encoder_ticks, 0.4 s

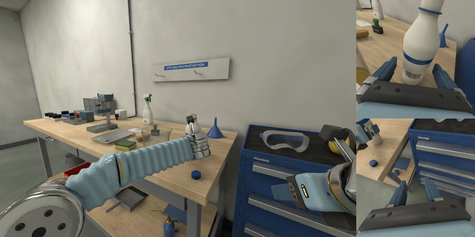R joints 29 36 122 97 -73 95 -131, 399 -35 985, 67 33 -67, 46 -89 2, 46. L joints -3 0 20 98 96 -53 75, 579 284 976, 84 42 -34, 45 -89 0, 94. Torso joints 252. Camera 53 48 1209, 84 50 -21, 51 -86 0
2379,2454,3432,3153,1222,3131,557,46,2016,2050,2271,3163,3141,1445,2900,94,252

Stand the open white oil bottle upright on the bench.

2379,2455,3432,3153,1221,3131,557,46,1974,1979,2312,3200,3193,1363,2877,94,252
